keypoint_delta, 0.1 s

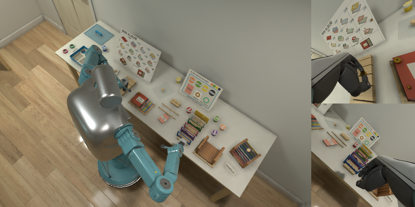R 172 1466 487, 0 100 0, 61 0 79, 11, tips 15 33 125, 22 60 126, 4 60 125. L -220 1564 1015, 0 100 0, -19 0 -98, 5, tips 18 -32 106, 18 -60 108, 6 -45 64. Base. Camera 2438, 1 87 49, 100 -1 0

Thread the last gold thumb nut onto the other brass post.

R500500500497500496503500503t500499500i500500500m500500500 L528499456502499505498499496t500498499i501504498m500500500 B500500500
